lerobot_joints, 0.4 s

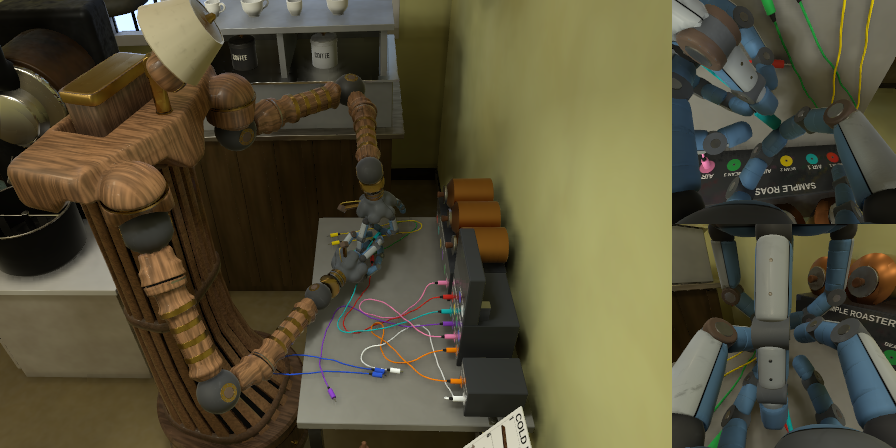R joints 46 39 -115 110 -73 -7 -118, 519 255 120, 35 93 6, 67 -21 -71, 37, tips 0 -27 179, 29 0 179, 0 29 179, -32 0 179. L joints 62 89 -101 131 73 -91 47, 536 299 133, 9 19 -98, -91 41 0, 0, tips 0 7 162, 115 0 177, 0 -8 162, -115 0 177. Torso joints 351. Base. Camera 883 -1048 1328, -27 72 -64, 95 32 -5
{"right_j1.pos": 45.9, "right_j2.pos": 38.5, "right_j3.pos": -114.8, "right_j4.pos": 110.4, "right_j5.pos": -72.8, "right_j6.pos": -6.8, "right_j7.pos": -118.1, "right_grip.pos": 19, "right_thumb_x.pos": 0.0, "right_thumb_y.pos": -27.3, "right_thumb_z.pos": 178.8, "right_index_x.pos": 29.4, "right_index_y.pos": 0.1, "right_index_z.pos": 179.0, "right_middle_x.pos": 0.0, "right_middle_y.pos": 29.4, "right_middle_z.pos": 179.0, "right_ring_x.pos": -31.8, "right_ring_y.pos": -0.2, "right_ring_z.pos": 178.7, "left_j1.pos": 61.5, "left_j2.pos": 88.9, "left_j3.pos": -101.0, "left_j4.pos": 131.1, "left_j5.pos": 73.2, "left_j6.pos": -91.1, "left_j7.pos": 46.6, "left_grip.pos": 0, "left_thumb_x.pos": 0.0, "left_thumb_y.pos": 7.1, "left_thumb_z.pos": 162.1, "left_index_x.pos": 114.8, "left_index_y.pos": 0.1, "left_index_z.pos": 176.9, "left_middle_x.pos": 0.2, "left_middle_y.pos": -8.1, "left_middle_z.pos": 162.1, "left_ring_x.pos": -115.0, "left_ring_y.pos": -0.1, "left_ring_z.pos": 177.2, "t1.pos": 350.7, "forward.pos": 0.0, "left.pos": 0.0, "turn_left.pos": 0.0}

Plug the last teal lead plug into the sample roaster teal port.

{"right_j1.pos": 40.7, "right_j2.pos": 41.5, "right_j3.pos": -113.5, "right_j4.pos": 109.6, "right_j5.pos": -70.9, "right_j6.pos": -11.0, "right_j7.pos": -117.2, "right_grip.pos": 11, "right_thumb_x.pos": 0.0, "right_thumb_y.pos": -19.1, "right_thumb_z.pos": 178.8, "right_index_x.pos": 21.5, "right_index_y.pos": 0.1, "right_index_z.pos": 179.0, "right_middle_x.pos": 0.0, "right_middle_y.pos": 21.6, "right_middle_z.pos": 179.0, "right_ring_x.pos": -23.9, "right_ring_y.pos": -0.3, "right_ring_z.pos": 178.8, "left_j1.pos": 61.6, "left_j2.pos": 88.9, "left_j3.pos": -101.0, "left_j4.pos": 131.2, "left_j5.pos": 73.2, "left_j6.pos": -91.1, "left_j7.pos": 46.6, "left_grip.pos": 0, "left_thumb_x.pos": 0.0, "left_thumb_y.pos": -3.0, "left_thumb_z.pos": 152.9, "left_index_x.pos": 114.3, "left_index_y.pos": 0.1, "left_index_z.pos": 177.3, "left_middle_x.pos": 0.2, "left_middle_y.pos": 8.9, "left_middle_z.pos": 147.0, "left_ring_x.pos": -114.7, "left_ring_y.pos": -0.1, "left_ring_z.pos": 177.6, "t1.pos": 351.0, "forward.pos": -0.1, "left.pos": 0.0, "turn_left.pos": 0.0}
